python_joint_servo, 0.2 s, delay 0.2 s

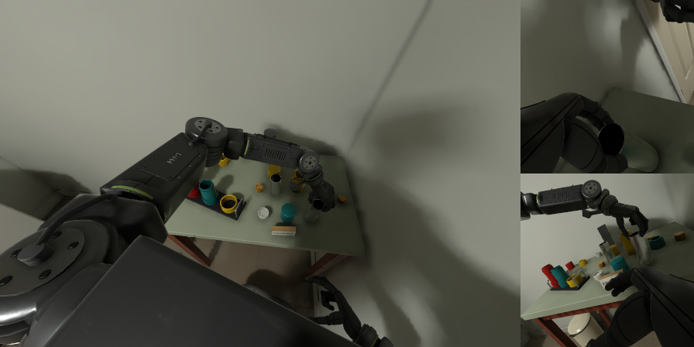R joints -50 13 5 124 94 -56 -21, 198 -88 102, -17 92 -34, 98 18 0, 76, tips 13 -5 104, 20 84 105, 5 84 105, -8 34 56, -18 33 50. L joints 77 18 -105 78 112 -42 -54, 482 -47 112, 0 0 -100, 15 99 0, 37, tips 13 -13 104, 20 -63 105, 5 -63 105, -8 -34 52, -17 -33 47. Torso joints 873. Base. Head 23 52. Camera 122 29 677, 57 24 -78, 39 -92 0
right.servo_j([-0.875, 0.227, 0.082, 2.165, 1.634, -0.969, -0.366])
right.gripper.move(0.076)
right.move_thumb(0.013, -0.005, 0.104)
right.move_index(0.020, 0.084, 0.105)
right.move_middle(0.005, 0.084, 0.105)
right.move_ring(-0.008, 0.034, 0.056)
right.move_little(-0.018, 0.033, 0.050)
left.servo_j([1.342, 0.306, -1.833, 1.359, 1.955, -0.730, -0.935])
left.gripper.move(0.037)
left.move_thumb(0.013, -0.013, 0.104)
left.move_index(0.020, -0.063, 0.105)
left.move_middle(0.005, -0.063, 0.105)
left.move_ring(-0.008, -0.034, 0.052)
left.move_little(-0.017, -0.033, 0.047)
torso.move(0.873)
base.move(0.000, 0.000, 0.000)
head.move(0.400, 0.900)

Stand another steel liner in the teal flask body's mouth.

right.servo_j([-0.876, 0.226, 0.082, 2.166, 1.634, -0.969, -0.367])
right.move_thumb(0.013, -0.006, 0.104)
right.move_little(-0.018, 0.033, 0.049)
left.servo_j([1.502, 0.464, -1.853, 1.598, 1.942, -0.729, -0.760])
left.gripper.move(0.022)
left.move_thumb(0.014, -0.028, 0.102)
left.move_index(0.019, -0.055, 0.104)
left.move_middle(0.005, -0.056, 0.103)
left.move_ring(-0.008, -0.034, 0.049)
left.move_little(-0.017, -0.033, 0.045)
